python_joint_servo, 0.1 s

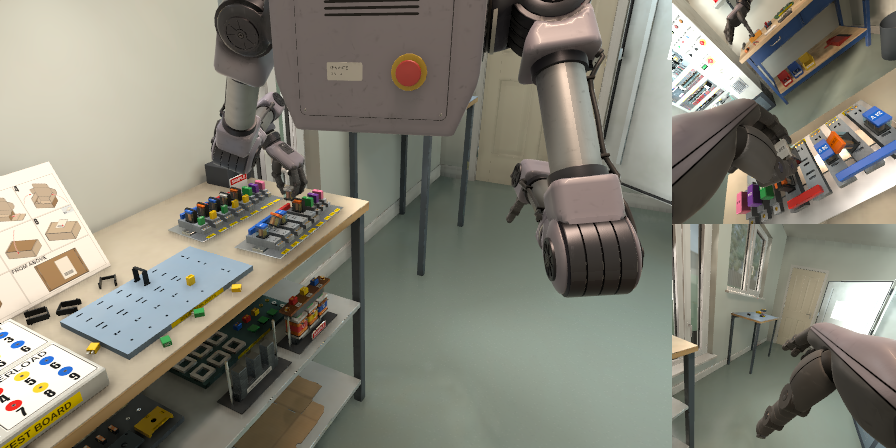R joints -46 11 139 17 -26 17, 316 -239 211, 45 38 -81, 89 -17 42, 96, tips 15 -12 123, 26 105 124, 5 106 125, -16 106 122, -40 102 103. L joints 23 24 75 59 -109 -99, 462 358 118, 0 0 -100, 21 98 0, 22, tips 16 -30 124, 22 -67 125, 5 -66 125, -12 -43 56, -28 -41 51. Torso joints 641. Base. Camera -769 -150 655, 86 26 -44, 27 -96 -3
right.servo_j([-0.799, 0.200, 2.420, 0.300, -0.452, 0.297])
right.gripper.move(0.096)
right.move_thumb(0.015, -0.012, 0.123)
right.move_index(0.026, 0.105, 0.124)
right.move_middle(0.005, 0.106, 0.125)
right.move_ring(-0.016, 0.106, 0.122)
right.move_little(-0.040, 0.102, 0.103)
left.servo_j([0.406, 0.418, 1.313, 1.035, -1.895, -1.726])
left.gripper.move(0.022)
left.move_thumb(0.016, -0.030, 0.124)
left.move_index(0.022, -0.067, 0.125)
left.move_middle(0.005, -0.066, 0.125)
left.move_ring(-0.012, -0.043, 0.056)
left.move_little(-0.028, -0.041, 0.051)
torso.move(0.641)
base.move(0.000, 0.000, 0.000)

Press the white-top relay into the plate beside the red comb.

right.servo_j([-0.800, 0.199, 2.420, 0.301, -0.452, 0.296])
left.servo_j([0.447, 0.390, 1.166, 0.981, -1.862, -1.841])
left.gripper.move(0.007)
left.move_thumb(0.020, -0.066, 0.107)
left.move_index(0.020, -0.048, 0.119)
left.move_middle(0.005, -0.049, 0.117)
